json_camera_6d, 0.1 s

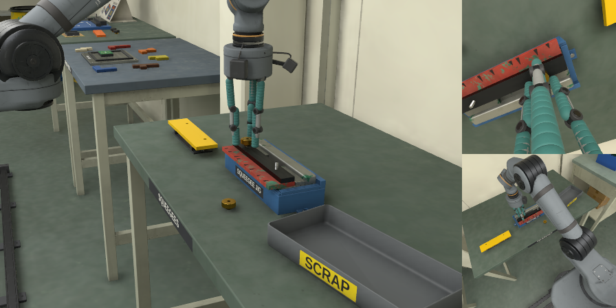R 35 -35 1192, 0 94 35, -65 -26 71, 33. Base. Camera 467, 0 -94 -35
{"arm": {"position": [0.035, -0.035, 1.192], "rotation": [-0.757, 0.229, -0.612, -0.653, -0.263, 0.710], "gripper": 0.033}, "base": [0.000, 0.000, 0.000]}

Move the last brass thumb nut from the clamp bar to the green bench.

{"arm": {"position": [0.035, -0.035, 1.192], "rotation": [-0.731, 0.239, -0.640, -0.683, -0.253, 0.686], "gripper": 0.033}, "base": [0.000, 0.000, 0.000]}
